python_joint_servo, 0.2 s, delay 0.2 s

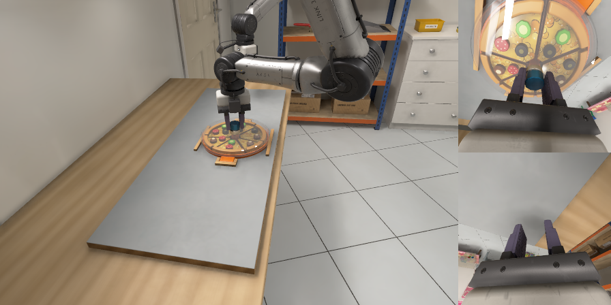R joints -5 69 -52 126 35 -65 18, 208 -341 127, -1 0 -100, 64 -77 0, 35. L joints -33 -9 -29 114 -22 -88 133, 159 29 80, 0 0 -100, -93 -36 0, 31. Torso joints 582. Base. Camera -70 800 495, 26 -80 -54, -96 -27 -6
right.servo_j([-0.085, 1.202, -0.899, 2.195, 0.606, -1.136, 0.323])
right.gripper.move(0.035)
left.servo_j([-0.572, -0.153, -0.507, 1.984, -0.386, -1.530, 2.327])
left.gripper.move(0.031)
torso.move(0.582)
base.move(0.000, 0.000, 0.000)

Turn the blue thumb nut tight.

right.servo_j([-0.085, 1.203, -0.899, 2.196, 0.607, -1.136, 0.323])
left.servo_j([-0.496, -0.033, -0.614, 1.984, -0.305, -1.585, 2.074])
left.gripper.move(0.025)
